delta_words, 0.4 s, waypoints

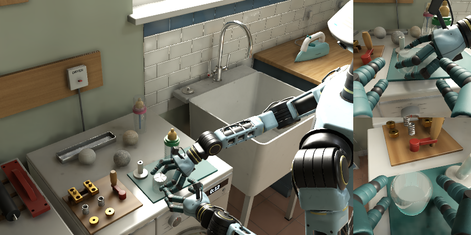R -26 896 954, -77 56 -32, -39 -1 92, 68, tips 19 -42 131, 19 42 131, -19 42 131, -19 -42 131. L 36 853 871, -52 20 83, 85 0 53, 76, tips 19 46 131, 19 -46 131, -19 -46 131, -19 46 131. Base. Camera 1785, 2 55 84, 100 -3 0

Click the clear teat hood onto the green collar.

R right 0 tipaway 0 close 24t500512500i500488500m500488500r500512500 L right 0t500500500i500499500m500499500r500500500
